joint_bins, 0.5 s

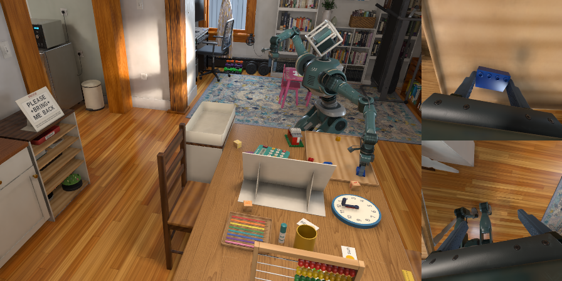R joints -8 129 30 123 -47 84 -136, 321 -266 1054, 0 0 -100, 0 -100 0, 110. L joints 109 106 -126 43 -80 74 -93, 105 798 761, -1 0 -100, -51 -86 0, 63. Torso joints 306. Base. Camera 1164 2108 1768, -13 -86 -49, -99 14 1

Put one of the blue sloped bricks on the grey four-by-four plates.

129 128 129 127 129 129 128 255 101 143 200 161 94 161 140 122 126 128 128 128
